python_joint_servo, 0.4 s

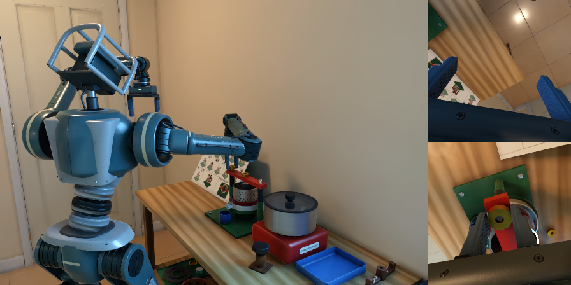R joints 70 60 -62 92 80 -101 166, 483 -367 215, 0 0 -100, 67 -74 0, 31. L joints 129 12 -89 89 -52 99 -99, 352 -14 462, 0 0 -100, 0 100 0, 110. Torso joints 425. Base. Camera -901 -686 640, 94 27 -22, 27 -96 -2
right.servo_j([1.220, 1.046, -1.078, 1.598, 1.396, -1.758, 2.899])
right.gripper.move(0.031)
left.servo_j([2.246, 0.209, -1.553, 1.562, -0.906, 1.721, -1.731])
left.gripper.move(0.110)
torso.move(0.425)
base.move(0.000, 0.000, 0.000)

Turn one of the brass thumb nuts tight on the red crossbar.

right.servo_j([1.257, 1.054, -1.133, 1.594, 1.417, -1.734, 2.290])
right.gripper.move(0.046)
left.servo_j([2.247, 0.209, -1.553, 1.560, -0.905, 1.722, -1.732])
